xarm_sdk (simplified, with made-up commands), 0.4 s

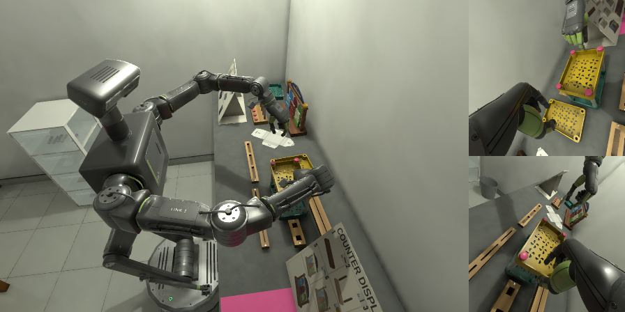R 604 -89 197, 0 0 -100, 0 100 0, 14, tips 15 26 125, 15 67 126, 6 44 74, -10 40 66, -21 39 59. L 589 197 258, 0 0 -100, -79 62 0, 14, tips 15 -26 124, 16 -67 125, 6 -43 74, -10 -40 66, -22 -39 60. Base. Camera 379 -614 925, 0 72 -69, 99 -8 -8
right.set_servo_cartesian([603.9, -88.7, 196.7, -180.0, 0.2, 179.9])
right.set_gripper_position(125)
right.move_thumb(14.9, 26.1, 124.6)
right.move_index(15.3, 66.8, 125.7)
right.move_middle(5.8, 43.5, 73.9)
right.move_ring(-9.9, 40.1, 66.3)
right.move_little(-21.1, 38.9, 59.4)
left.set_servo_cartesian([588.7, 197.4, 257.6, 179.9, 0.0, -128.2])
left.set_gripper_position(125)
left.move_thumb(15.0, -26.0, 124.0)
left.move_index(15.6, -66.7, 124.9)
left.move_middle(6.3, -43.4, 74.3)
left.move_ring(-10.0, -40.3, 66.1)
left.move_little(-21.6, -39.0, 59.8)
base.move(0.0, 0.0, 0.0)

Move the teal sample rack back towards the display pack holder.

right.set_servo_cartesian([603.9, -88.7, 196.6, -180.0, 0.1, 179.9])
right.move_thumb(14.8, 26.3, 124.6)
right.move_index(15.0, 67.2, 125.7)
right.move_middle(5.8, 43.5, 73.8)
right.move_ring(-10.0, 40.5, 66.3)
right.move_little(-20.9, 39.0, 58.6)
left.set_servo_cartesian([592.5, 166.9, 249.6, 179.8, -0.1, -145.3])
left.set_gripper_position(127)
left.move_thumb(15.1, -25.8, 124.0)
left.move_index(15.4, -67.0, 124.9)
left.move_middle(6.1, -43.6, 73.5)
left.move_ring(-10.0, -40.3, 66.2)
left.move_little(-21.4, -39.1, 59.9)
base.move(0.0, -0.1, 0.0)
